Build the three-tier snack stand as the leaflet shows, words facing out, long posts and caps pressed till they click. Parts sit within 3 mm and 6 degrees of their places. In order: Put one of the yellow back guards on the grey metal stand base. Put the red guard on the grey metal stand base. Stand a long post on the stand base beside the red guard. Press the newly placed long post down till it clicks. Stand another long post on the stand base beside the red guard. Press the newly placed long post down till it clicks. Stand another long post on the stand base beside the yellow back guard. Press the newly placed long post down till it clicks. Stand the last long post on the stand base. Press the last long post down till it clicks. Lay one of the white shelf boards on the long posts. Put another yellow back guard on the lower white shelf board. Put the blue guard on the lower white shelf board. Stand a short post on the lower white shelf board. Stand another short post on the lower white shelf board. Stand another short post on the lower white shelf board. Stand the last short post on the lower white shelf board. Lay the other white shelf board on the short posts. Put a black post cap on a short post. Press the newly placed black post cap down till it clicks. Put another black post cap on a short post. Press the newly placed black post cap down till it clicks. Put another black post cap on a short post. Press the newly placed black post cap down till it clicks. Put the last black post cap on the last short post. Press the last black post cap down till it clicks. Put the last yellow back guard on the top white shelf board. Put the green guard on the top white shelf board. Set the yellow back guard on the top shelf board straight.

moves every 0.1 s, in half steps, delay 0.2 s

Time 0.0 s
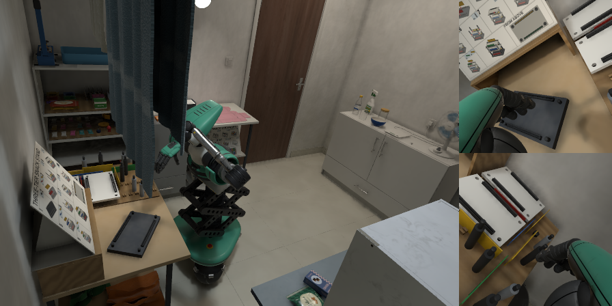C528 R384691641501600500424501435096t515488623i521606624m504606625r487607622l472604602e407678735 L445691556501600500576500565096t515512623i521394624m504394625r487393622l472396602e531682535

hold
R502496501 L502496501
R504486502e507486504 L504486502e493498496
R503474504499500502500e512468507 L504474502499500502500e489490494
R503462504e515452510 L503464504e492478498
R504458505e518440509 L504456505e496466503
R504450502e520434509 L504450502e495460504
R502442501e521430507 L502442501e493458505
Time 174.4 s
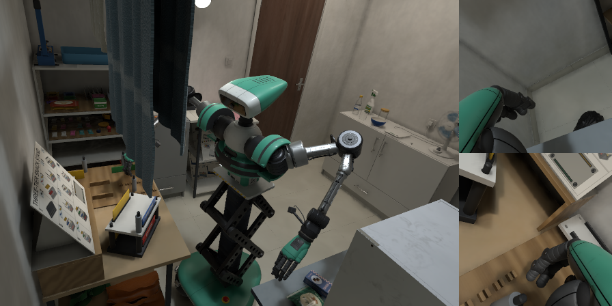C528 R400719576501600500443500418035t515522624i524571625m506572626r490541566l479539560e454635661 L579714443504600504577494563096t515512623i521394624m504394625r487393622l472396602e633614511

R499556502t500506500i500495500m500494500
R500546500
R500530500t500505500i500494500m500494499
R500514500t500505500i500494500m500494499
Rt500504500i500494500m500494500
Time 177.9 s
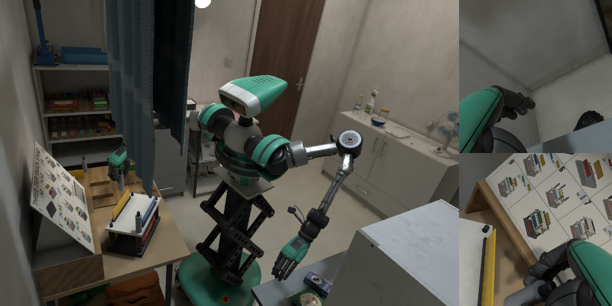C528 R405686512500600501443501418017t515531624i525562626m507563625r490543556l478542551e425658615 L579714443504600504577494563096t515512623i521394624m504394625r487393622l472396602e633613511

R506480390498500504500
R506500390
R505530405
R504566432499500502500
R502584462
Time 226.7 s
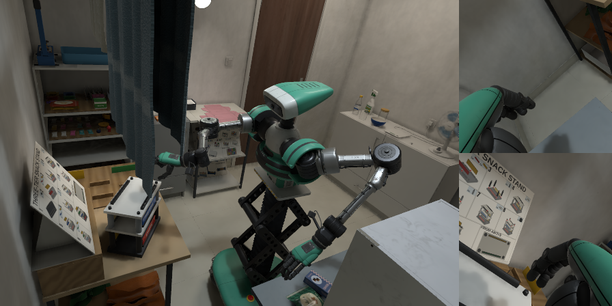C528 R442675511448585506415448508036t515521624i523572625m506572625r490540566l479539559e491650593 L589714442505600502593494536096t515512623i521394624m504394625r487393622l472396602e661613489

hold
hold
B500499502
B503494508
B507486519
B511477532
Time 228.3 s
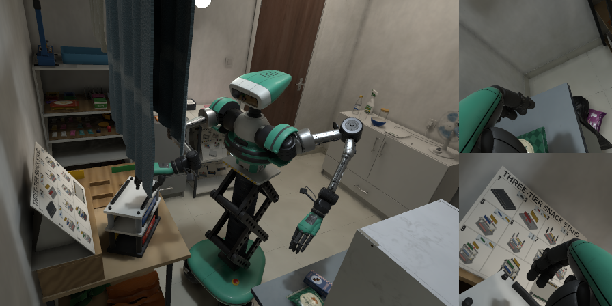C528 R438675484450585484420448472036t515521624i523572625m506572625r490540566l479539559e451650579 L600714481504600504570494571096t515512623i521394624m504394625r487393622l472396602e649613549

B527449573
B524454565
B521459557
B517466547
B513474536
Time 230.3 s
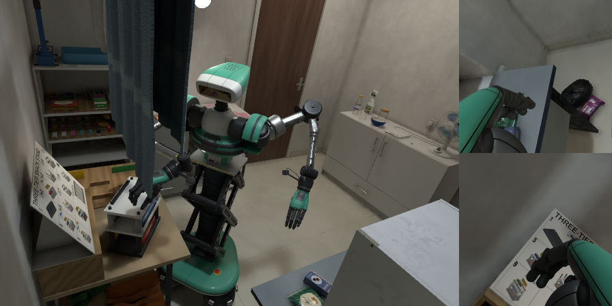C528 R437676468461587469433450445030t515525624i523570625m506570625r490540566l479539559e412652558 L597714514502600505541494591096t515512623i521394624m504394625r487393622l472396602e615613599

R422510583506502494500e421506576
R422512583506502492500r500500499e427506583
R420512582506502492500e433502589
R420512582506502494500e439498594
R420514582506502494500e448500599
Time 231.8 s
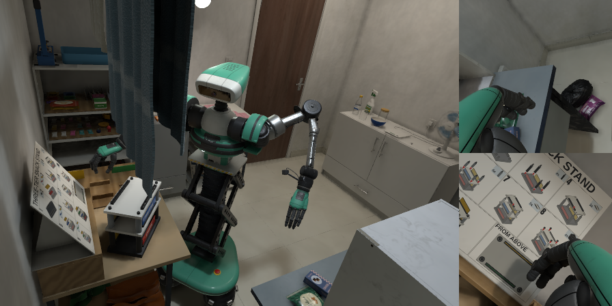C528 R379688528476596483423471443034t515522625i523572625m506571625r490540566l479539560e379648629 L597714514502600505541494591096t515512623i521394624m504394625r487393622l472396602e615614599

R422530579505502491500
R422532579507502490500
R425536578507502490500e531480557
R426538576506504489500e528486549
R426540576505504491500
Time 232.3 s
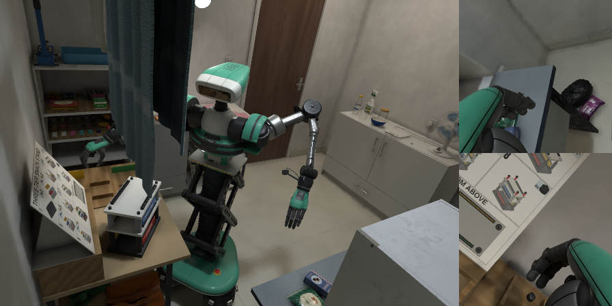C528 R357697550485598489420481443034t515522625i523572625m506571625r490540566l479539560e388638655 L597714515502600505541494591096t515512623i521394624m504394625r487393622l472396602e615614599

R426542576505502491500
R428546577506502492500
R429546575506502492500
R429546574504502493500
R429544575504502493500
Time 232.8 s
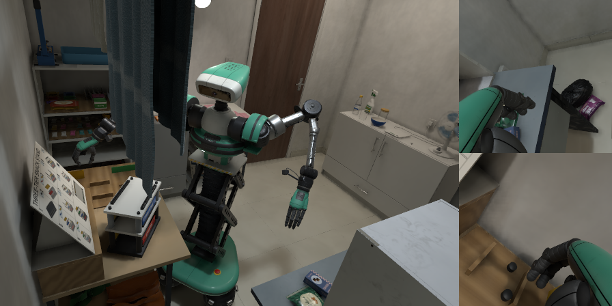C528 R340707568492599494418490444034t515522625i523572625m506571625r490540566l479539560e392636661 L597714515502600505541494591096t515512623i521394624m504394625r487393622l472396602e615613599

R429544575506502494500
R429546575506502494500
R431548570504502493500e490512488
R436548566504502493500
R456552545
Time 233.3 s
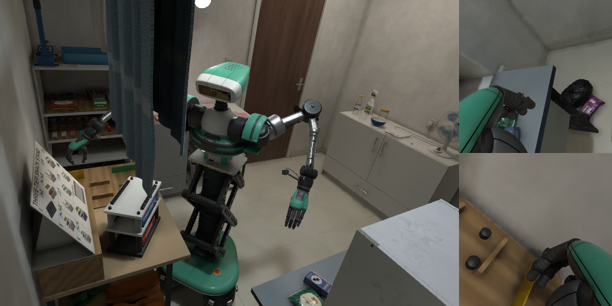C528 R321721588499600498416498445034t515522625i523572625m506571625r490540566l479539560e392635660 L597714514502600505541494591096t515512623i521394624m504394625r487393622l472396602e615613599

R474554527503502499500
R490536511
hold
hold
hold
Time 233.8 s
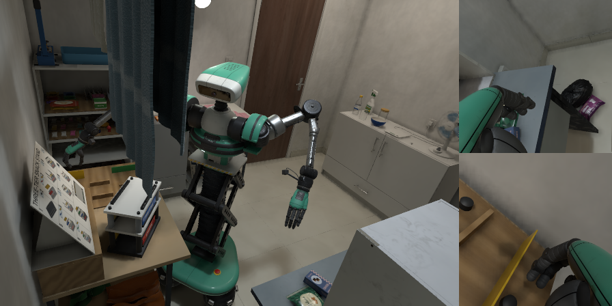C528 R314731595502600499416501446034t515522625i523572625m506571625r490540566l479539560e389638656 L597714514502600505541494591096t515512623i521394624m504394625r487393622l472396602e615613599

hold
R501520498502498501500
R500540496
R500556496502498501500
R498560499t500504500i500498500m500498500
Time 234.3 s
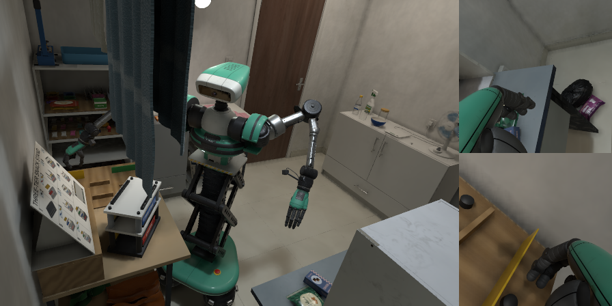C528 R314733595501600500416501446034t515522625i523572625m506571625r490540566l479539560e388639656 L597714515502600505541494591096t515512623i521394624m504394625r487393622l472396602e615613599

R499554502t500506500i500496500m500495500
R500540500t500506500
R500522500t500505500i500496500m500495500
Rt500505500i500496500m500495500
Rt500504500i500496500m500495500
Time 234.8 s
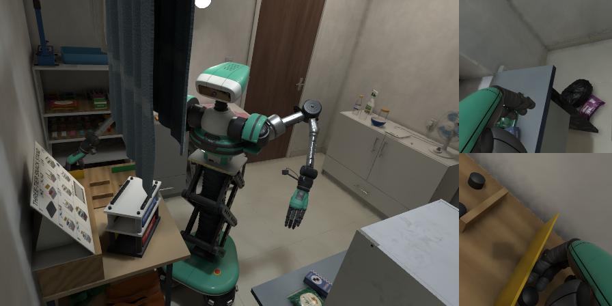C528 R314746595501600501416501445023t515528625i523567625m506566625r490540566l479539560e385644649 L597714514502600505541494591096t515512623i521394624m504394625r487393622l472396602e615613599

Rt499500500i500496500m501500500
Ri500496500m500501499
R500496500t500502499i501500500m500499499
R500482500t501508498i500500499m499496499r500500499l500500499
R500464500i500499499r500500497l500500497
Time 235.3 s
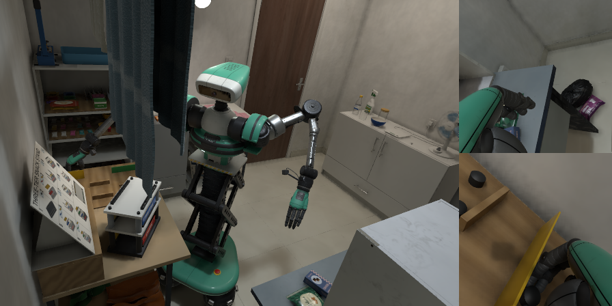C528 R314746595501600501416501445020t515529625i524563625m507564625r490540566l479539560e385644649 L597714514502600505541494591096t515512623i521394624m504394625r487393622l472396602e615613599

R502448501t501506499
R502442501i499498500r500500497l501500497
R500460500r500501497
Rt500506499l501501498
R501500498r500501498l500501498
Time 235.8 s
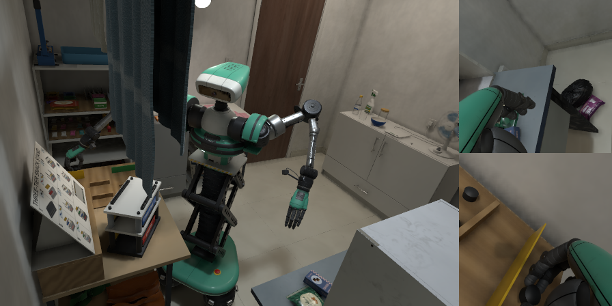C528 R314736595500600501416500445017t516531625i524564625m506563625r490540562l479539556e387640653 L597714514502600505541494591096t515512623i521394624m504394625r487393622l472396602e615613599

Ri500497499m500496499
Rr500501499
R502496501r500501499l500500499
R505474498
R511448492
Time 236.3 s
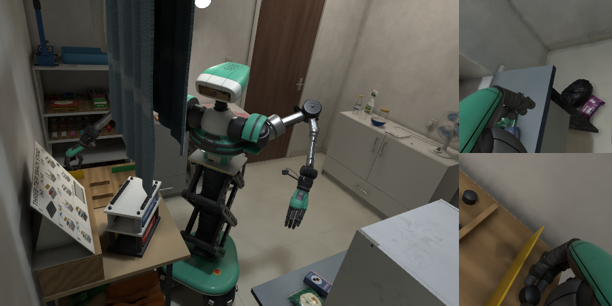C528 R314735595501600501416501445017t516531625i524563625m506563625r490541560l479540554e387639654 L597714514502600505541494591096t515512623i521394624m504394625r487393622l472396602e615613599

R526426480e522482535
R545422470e526480536
R550438465498498499500t499507498r500500499
R544462471498492499500m500495498l500501499
R530480477500480500500t499508498
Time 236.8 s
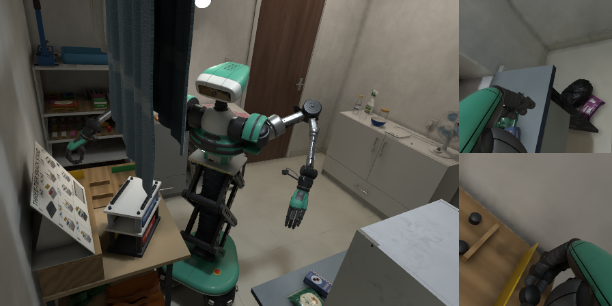C528 R322719590500600500417500445017t516531625i524563625m506563625r490542559l478540553e393634661 L597714515502600505541494591096t515512623i521394624m504394625r487393622l472396602e615613599

R520488483500468500500r500501499
R518492487501462498500t500508498
R522490484500462500500
R537484472498464499500
R554478463498464499500
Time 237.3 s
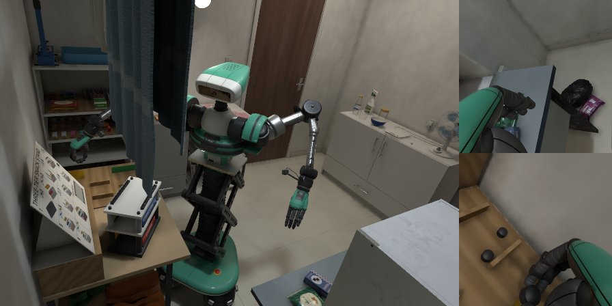C528 R328715585500600500434500425017t515531625i524563625m506563625r490543558l478541553e394633663 L597714514502600505541494591096t515512623i521394624m504394625r487393622l472396602e615613599

R565472455500462500500
R568470452500460500500
R569470451500460500500
R568470452500462500500
R570472453500462500500
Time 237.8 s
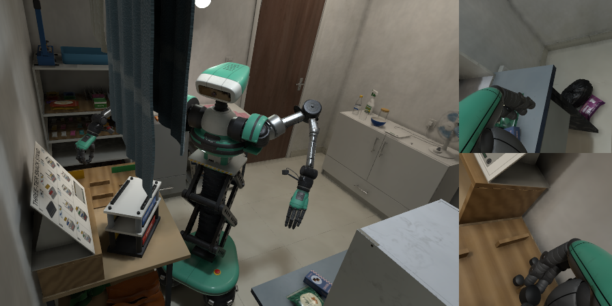C528 R342709575499600500459499409017t515531625i524563625m506563625r490543558l478541553e395633665 L597714514502600505541494591096t515512623i521394624m504394625r487393622l472396602e615613599

R568470452498460499500
R569470451498460499500
R569470451498460499500e487518486
R569472451500460500500
R569470451500460500500
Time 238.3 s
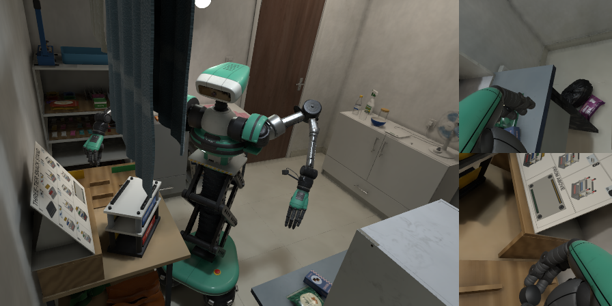C528 R360702563499600499493499400017t515531625i524563625m506563625r490543558l478541552e394634664 L597714515502600505541494591096t515512623i521394624m504394625r487393622l472396602e615613599

R568472452500460500500
R568470452500460500500
R568470452501462498500
R569470451501462498500
R569470451500460500500
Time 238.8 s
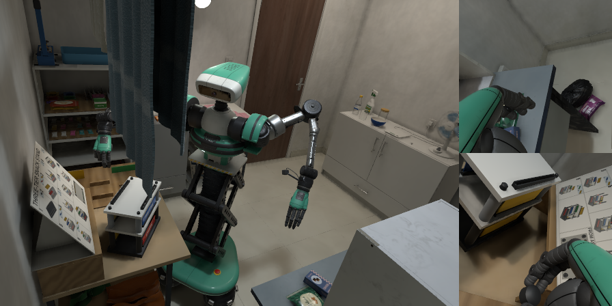C528 R378694551498600498528499404017t515531625i524563625m506563625r490543558l478541552e389638657 L597714514502600505541494591096t515512623i521394624m504394625r487393622l472396602e615613599

R569472451500460500500
R569470451498460499500
R568472452498462499500
R565472455500462500500
R560474459500464500500t501507498
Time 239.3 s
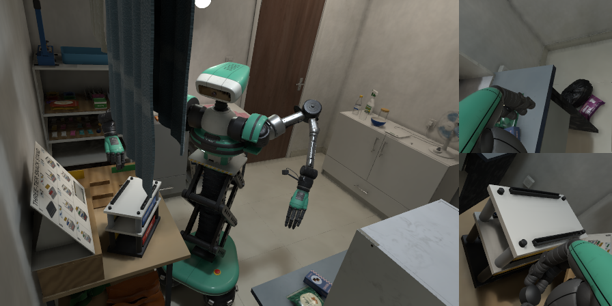C528 R398686538499600497562498422017t515531625i524563625m506563625r490543558l478541552e381643640 L597714514502600505541494591096t515512623i521394624m504394625r487393622l472396602e615613599

R544482469500464500500
R528490481500466500500
R528498481500478500500
R535504476e497502467
R529522479500498500500e498498478
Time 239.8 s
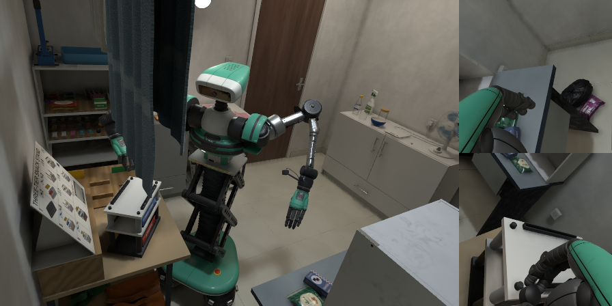C528 R409682531500600497582499443017t516531625i524563625m506563625r490543558l478541552e379646625 L597714514502600505541494591096t515512623i521394624m504394625r487393622l472396602e615613599

R515534488e499504493
R504530497
hold
hold
hold
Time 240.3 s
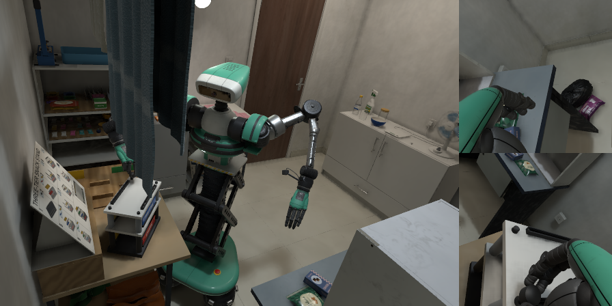C528 R413687528500600498583499444017t516531625i524563625m506563625r490543558l478541552e379646622 L597714514502600505541494591096t515512623i521394624m504394625r487393622l472396602e615613599

R501502503495500502500
R500504504491500504500
R498508504493500505500
R499512502
R500516500
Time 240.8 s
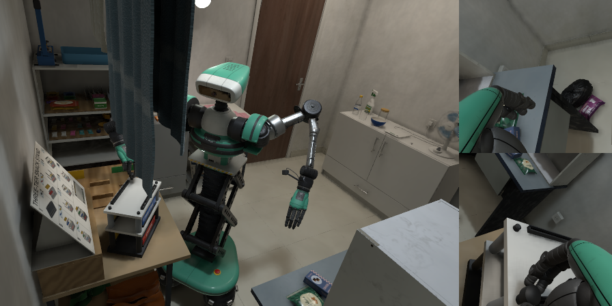C528 R413688528498600494583498444017t516531625i524563625m506563625r490543558l478541552e379646624 L597714514502600505541494591096t515512623i521394624m504394625r487393622l472396602e615613599

R500518500
hold
hold
hold
R500500500t500504499i500499500m500497499
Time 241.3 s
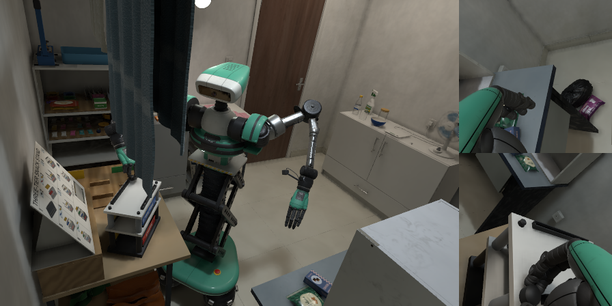C528 R412691528497600493583498444017t516531625i524563625m506563625r490543558l478541552e379647625 L597714514502600505541494591096t515512623i521394624m504394625r487393622l472396602e615613599

Rt500501500i500499500m500499500
Rt500499500i500501500m500501500
Rt500498500i500502500m500502500
Rt500498500i500503500m500503500
Rt500497500i500503500m500503500
Rt500495500i500504500m500505500r500498503l500499502
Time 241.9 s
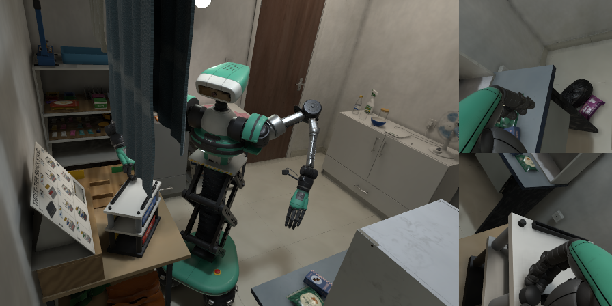C528 R412691528497600493583498444020t516529625i524564625m506564625r490543558l478541552e379647625 L597714514502600505541494591096t515512623i521394624m504394625r487393622l472396602e615613599

Rr500498504l500499504
Ri500502500m500502500r500500504l500500503
Rr500500504l500500503
R500492500r500500502
R498482499501500498500r500500502
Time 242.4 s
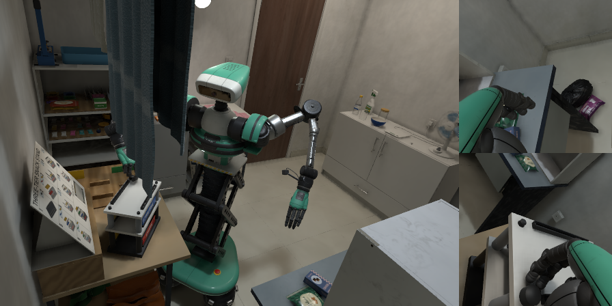C528 R412691528497600493583498444030t515524625i524569625m506570625r490541562l478541556e379647625 L597714514502600505541494591096t515512623i521394624m504394625r487393622l472396602e615613599

R498474499506500497500r500499502l501499502
R498474499512500495500
R499480497511500497500
R499490497
R500498500503500499500
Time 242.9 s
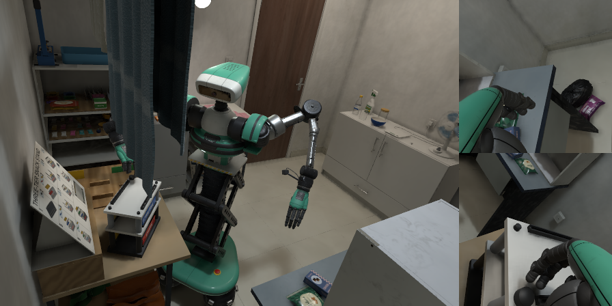C528 R412687528499600497583499444031t515524625i524569625m506570625r490540565l479539559e379646623 L597714515502600505541494591096t515512623i521394624m504394625r487393622l472396602e615613599

hold
R500500500t500506500i500496500m500495500
hold
Rt500506500i500496500m500495500
Rt500505500i500496500m500495500
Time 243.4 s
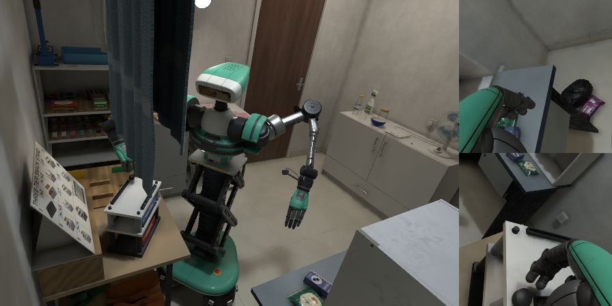C528 R412686528500600500583500444028t515525625i524568625m506569626r490540566l479539559e378646622 L597714515502600505541494591096t515512623i521394624m504394625r487393622l472396602e615613599

Rt499505500i500496500m500495500
Rt499505500i500495500m500494500
Rt500505500i500495500m500494500
Rt500506500i500495500m500494500
Rt500506500i500495500m500494500
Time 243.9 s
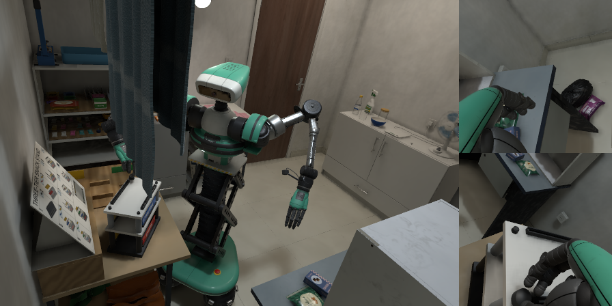C528 R412686528500600500583500444010t515535625i524560625m506559626r490540566l479539559e378646621 L597714514502600505541494591096t515512623i521394624m504394625r487393622l472396602e615613599

Rt500506499i500495500m500495499
R500502500i500495500
R500506500i500499500
R499510502t501512496i498495498m500494497r500500499l500500499
R499512502t503526488i497489494m499487493r500500497l500500498
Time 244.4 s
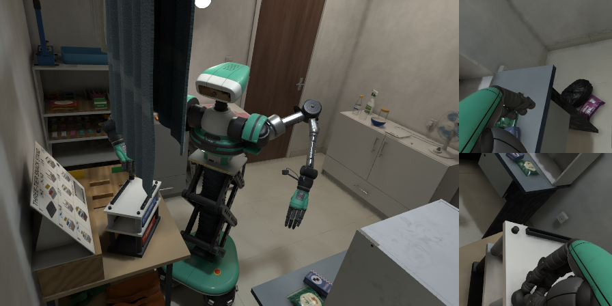C528 R412686528500600500583500444000t515542624i524553626m506552625r490540566l479539559e378647621 L597714514502600505541494591096t515512623i521394624m504394625r487393622l472396602e615613599

R500508500t504530485i497486494m499486492l501500497
R500508500t502522490i497490496m499490495r500500497
Rt501515493i497493497m500494497r500500497l501501498
Rt501513494i497492496m500496498l500500498
Rr499501498l500501498
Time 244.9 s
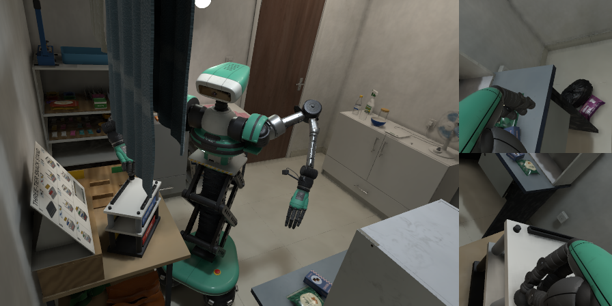C528 R412687528500600500583500444000t516550622i525553625m505546623r491540562l479539556e379647622 L597714515502600505541494591096t515512623i521394624m504394625r487393622l472396602e615613599

R500510500t500508497i498492497m500498499
R500518500t500509496m500497499r500501500l500501500
R498524499t500510495i497492497m500497498l500500501
R498530499t500511495i497490497m500496498
R498532499t500512494i497490496m500495497
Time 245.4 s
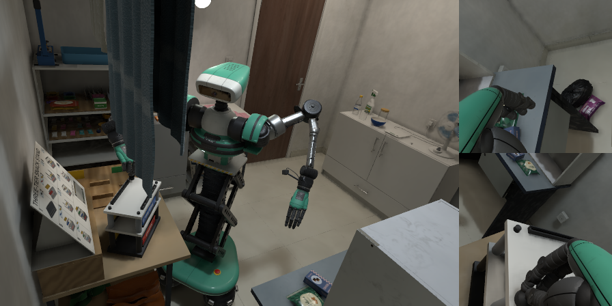C528 R412688528500600500583500443000t517549622i525555625m506547623r490541560l479541554e379647622 L597714515502600505541494591096t515512623i521394624m504394625r487393622l472396602e615613599

Rt501513494i497489496
Rt501514493
Rt500515493i496488495m499494497
Rt500516492l500500499
R498526499t501517491m498493496r499501499
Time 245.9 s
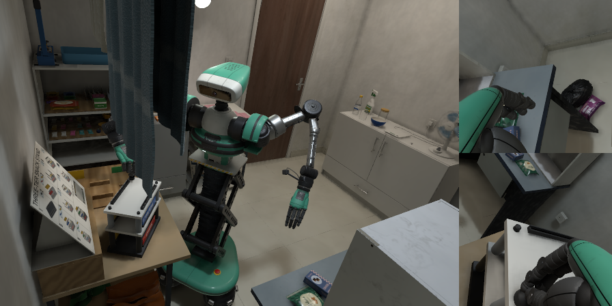C528 R412688528501600499582499443000t517549622i525554626m507547623r490541560l479541555e379647622 L597714515502600505541495591096t515512623i521394624m504394625r487393622l472396602e615613599

R498514499t501518491i496487495
R498502499t501519490i496486494m499493496
R498488499t502519490
R497474505t503519490i496486494m501495497r500500499
R497464519t503520490m501495497l501500499
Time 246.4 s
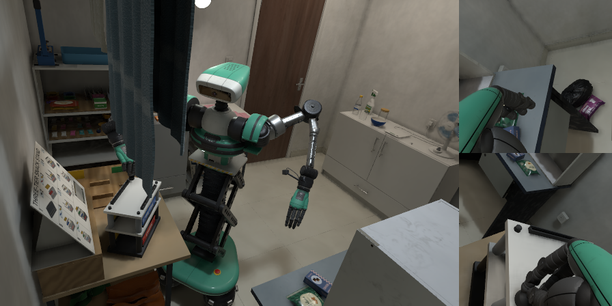C528 R412688528501600500583500444000t515552621i524554625m504543621r490542559l478541554e379647622 L597714515502600505541494591096t515512623i521394624m504394625r487393622l472396602e615614599

R498470529t503520489i496485493m501494496
R497486532t503521488
R496504529500492500500t503522486i496483492m499495497
R496512529500480500500t504523486i496483492r500501499
R494520542500472500500t503518490i496486494m500498499
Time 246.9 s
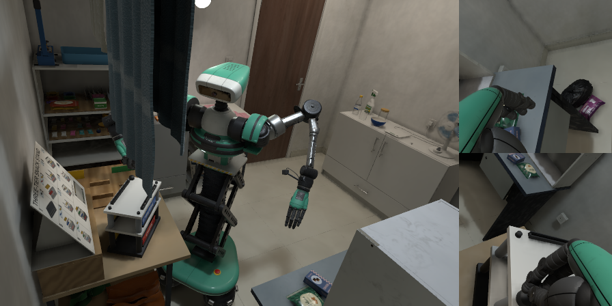C528 R412682533500600500583500444000t515553621i523554625m505541619r490542559l479541553e379645626 L597714515502600505541494591096t515512623i521394624m504394625r487393622l472396602e615613599

R490532567500468500500t500498498i499499498m500511503r500500502l500500502
R489542589502468501500t499475503i502513501m501525507r500496504l500499503
R489546598502466501500t499470503i501519502m500528507r500498506l500499503
R487548602503466499500t497468505m499525508
R485550601501464498500t498484501i500507500m499511502r500501504l500500502
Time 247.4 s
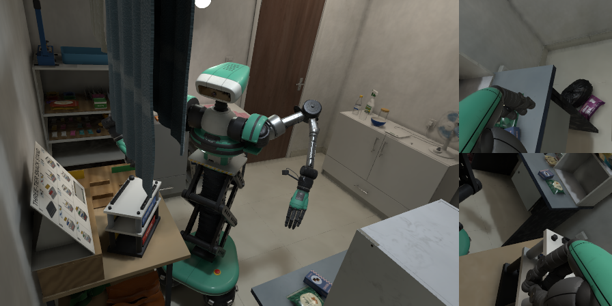C528 R409690550499600499594500466000t517545621i525561626m506553622r490540561l478540555e381643640 L597714514502600505541494591096t515512623i521394624m504394625r487393622l472396602e615613599

R485550601501464498500m500504500r500500502
R487550602502464501500t500499500l500500502
R487550602502464501500e527486551
R487550602502464501500t501501501i499500500
R486548599502466501500i499499499m501500500l501500501
